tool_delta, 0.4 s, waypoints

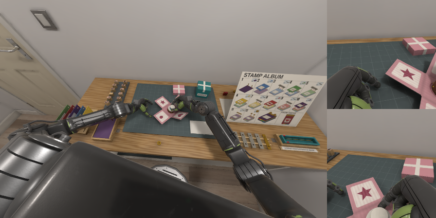R 58 555 404, -69 72 -1, -1 0 100, 14, tips 15 27 124, 15 66 125, 6 45 63, -10 42 56, -22 41 51. L -82 585 405, 64 77 0, 0 0 -100, 58, tips 15 3 125, 15 -96 125, 7 -43 74, -10 -40 66, -21 -39 60. Base. Head 19 55. Camera 615, 0 82 57, 100 0 0

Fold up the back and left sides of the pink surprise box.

R500500501500500500486t501513497i502488497m500500500r500500500l501499500 L512498518499500501501t500499500i500499501m500500499r500500500l500500500 B500500500
